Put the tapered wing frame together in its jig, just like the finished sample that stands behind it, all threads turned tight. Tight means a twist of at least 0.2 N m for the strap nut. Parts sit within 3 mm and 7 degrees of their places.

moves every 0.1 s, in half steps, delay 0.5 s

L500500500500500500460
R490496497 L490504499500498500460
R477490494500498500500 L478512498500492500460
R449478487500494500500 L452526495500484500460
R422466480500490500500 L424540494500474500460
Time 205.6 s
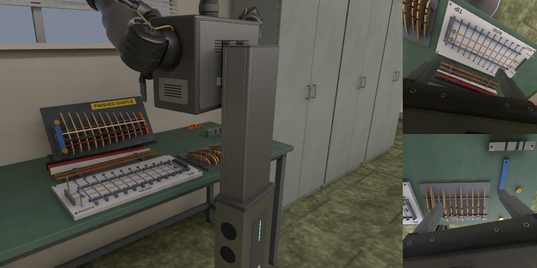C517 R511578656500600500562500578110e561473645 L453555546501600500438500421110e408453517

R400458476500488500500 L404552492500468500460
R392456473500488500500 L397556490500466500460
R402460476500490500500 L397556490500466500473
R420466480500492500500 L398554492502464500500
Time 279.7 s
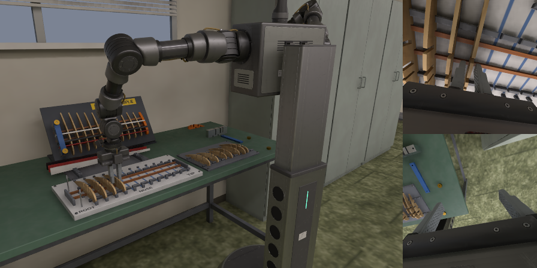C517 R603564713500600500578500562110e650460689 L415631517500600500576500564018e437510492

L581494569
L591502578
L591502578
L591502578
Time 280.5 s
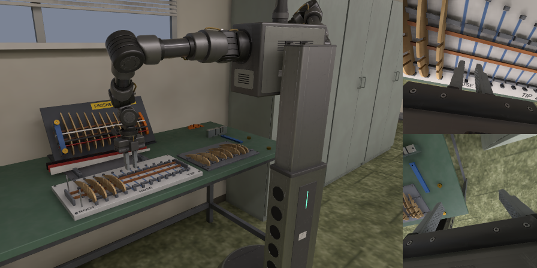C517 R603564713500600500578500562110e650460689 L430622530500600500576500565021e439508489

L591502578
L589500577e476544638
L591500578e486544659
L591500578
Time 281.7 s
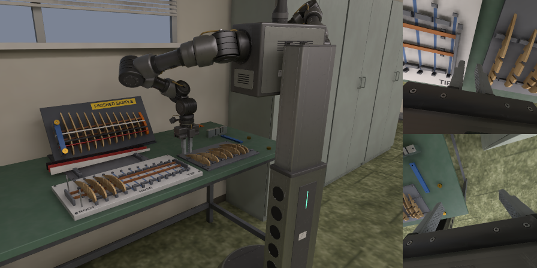C517 R603564713500600500578500562110e649460689 L485623575500600500577500564021e430529559

L591500576e600484605
L589500575e592494580
L591500576e592500566
L589500573e591498557
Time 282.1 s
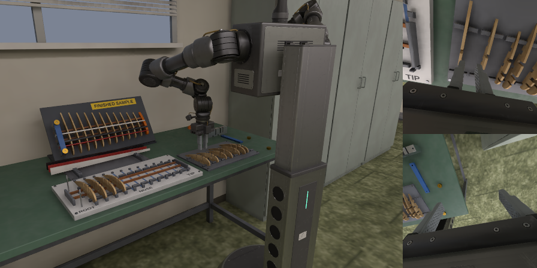C517 R603564714500600500578500562110e649460689 L503623591500600500577500564021e446534592

L583500569e584500547
L571500557e576484542
L554500544e563476535
L535500530502500500500e542478524
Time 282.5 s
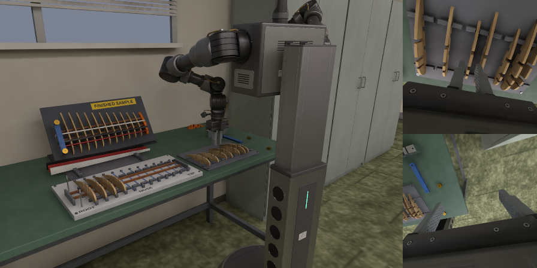C517 R603564714500600500578500562110e649460689 L521624606500600499577500564021e465531613

L518500516
L505500507
hold
hold
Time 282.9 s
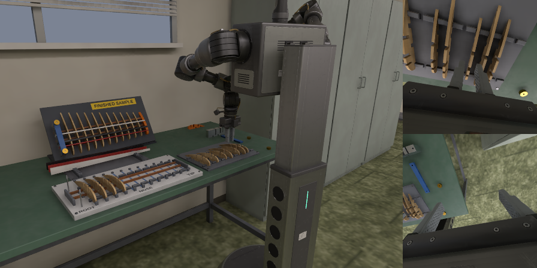C517 R603564713500600500578500562110e649460689 L538624619500600499577500564021e482530623

hold
L502512496
L505526492
L505538492
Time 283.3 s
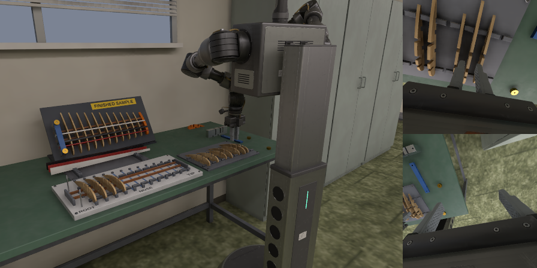C517 R603564713500600500578500562110e650460689 L543624624500600500577500564021e489528626

L502540496
L500534498
L500526500
L500514500
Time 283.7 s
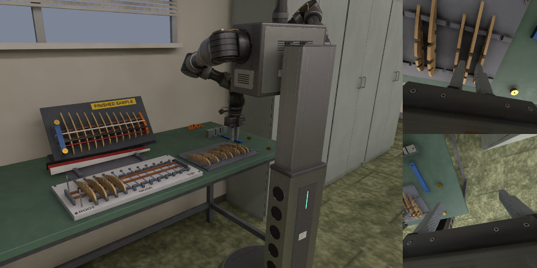C517 R603564713500600500578500562110e650460689 L543624624500600500577500564021e489528626

hold
hold
L500500498500500500479
hold
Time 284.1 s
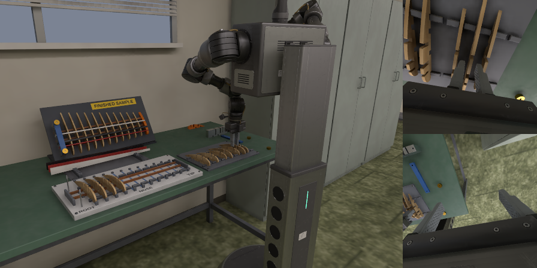C517 R603564713500600500578500562110e650460689 L543632623500600500577500564021e490534625

hold
hold
hold
hold
hold
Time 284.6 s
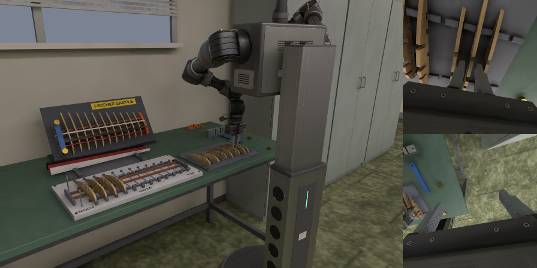C517 R603564713500600500578500562110e650460689 L543634623500600500577500564021e490536624

hold
L500486500
L498470500
L494450497
L483440490
L455452471
L425472450e424472476
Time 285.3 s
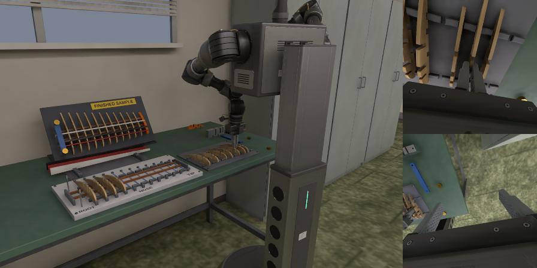C517 R603564713500600500578500562110e650460689 L543634623500600500577500564005e490536624

L406488438e408484460
L402494434e403490450
L402498434e402498438
L406500434e403498430
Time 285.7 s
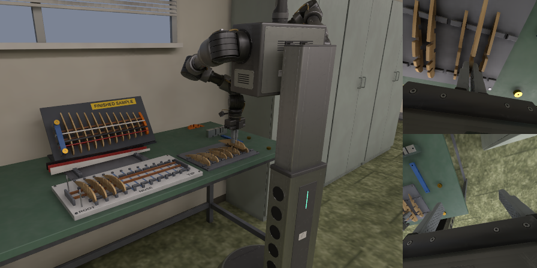C517 R603564713500600500578500562110e650460689 L542625622500600500577500564005e488530625

L406500432e402496420
L407498430e399492407
L407498430e403496390
L407500428e401508363
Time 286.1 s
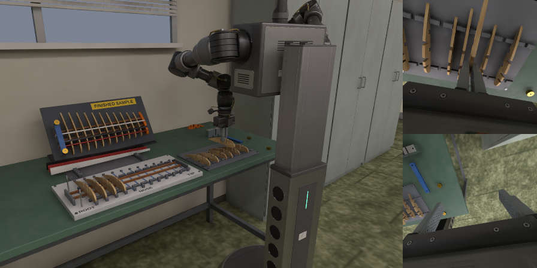C517 R603564713500600500578500562110e650460689 L525621611500600500577500564005e471526618

L409502428e409506348
L409502426
L409500426
L411502427
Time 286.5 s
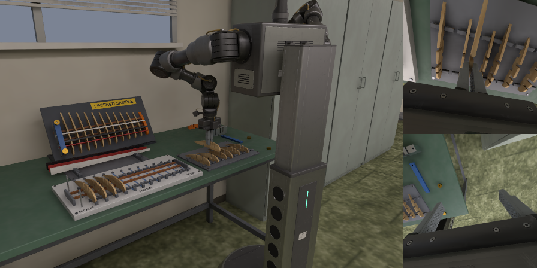C517 R603564714500600500578500562110e650460689 L507621598500600500577500564005e451525603

L413502427
L413502425
L413502423
L413502423500500500500
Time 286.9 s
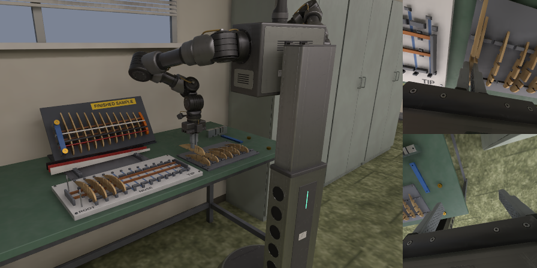C517 R603564713500600500578500562110e650460689 L488621584500600500577500564005e433525574

L416502421
L416502421
L416502421
L418500421
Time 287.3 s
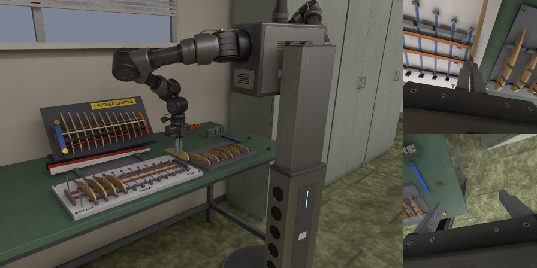C517 R603564713500600500578500562110e650460689 L470621569500600500577500564005e426520539

L418500419
L420502419
L420502419
L423504422
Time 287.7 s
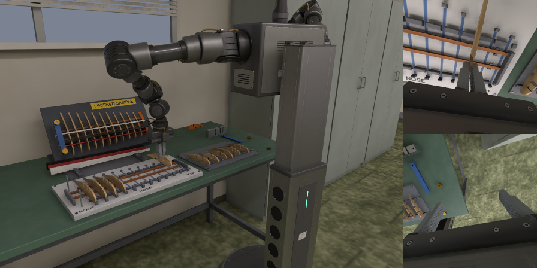C517 R603564713500600500578500562110e650460689 L453622553500600500577500564005e429514510

L436514435
L455524451
L475526473
L489524489
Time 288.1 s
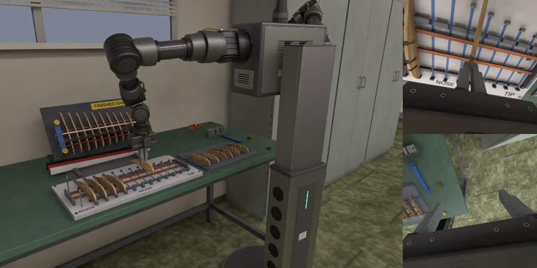C517 R603564713500600500578500562110e650460689 L436622538500600501577499564005e436509493

hold
hold
hold
L500500500
